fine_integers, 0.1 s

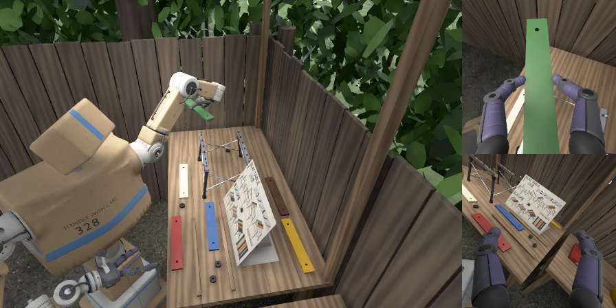R 274 3 292, 23 95 -22, 91 -13 39, 126, tips 0 -74 146, 0 74 147. L -146 770 408, -68 24 -69, 34 94 0, 42, tips 0 29 146, 0 -30 146. Base. Camera 834 -286 1151, -46 65 -60, 81 58 1
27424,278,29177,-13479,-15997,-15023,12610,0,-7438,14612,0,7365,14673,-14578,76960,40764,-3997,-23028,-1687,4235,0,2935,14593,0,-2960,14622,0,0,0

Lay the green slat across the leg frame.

27386,260,29186,-13477,-16015,-15031,12610,0,-7437,14613,0,7361,14675,-13369,79162,39826,-6285,-22648,-2753,2760,0,1654,14209,0,-992,14064,17,-16,3
